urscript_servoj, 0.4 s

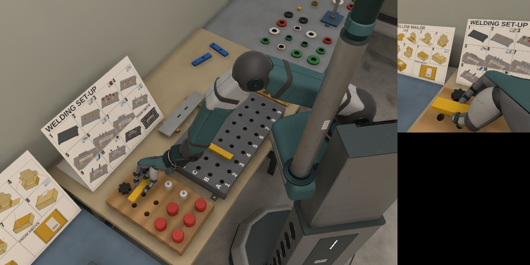R joints -85 56 105 -32 52, 77 629 921, -44 42 -79, 69 72 0, 9, tips 14 29 124, 16 63 125, 7 44 68. Torso joints 759. Base. Camera -562 526 2050, 59 -8 -80, -14 -99 0
servoj([-1.4863, 0.9808, 1.8300, -0.5559, 0.9056])
rq_move(231)
set_thumb([0.014, 0.029, 0.124])
set_index([0.016, 0.063, 0.125])
set_middle([0.007, 0.044, 0.068])
set_torso([0.759])
set_base([0.000, 0.000, 0.0000])

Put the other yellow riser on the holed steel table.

servoj([-1.3837, 0.9036, 1.9774, -0.6282, 0.9062])
rq_move(255)
set_thumb([0.017, 0.045, 0.119])
set_index([0.018, 0.047, 0.120])
set_middle([0.007, 0.044, 0.065])
set_base([0.000, 0.000, -0.0003])
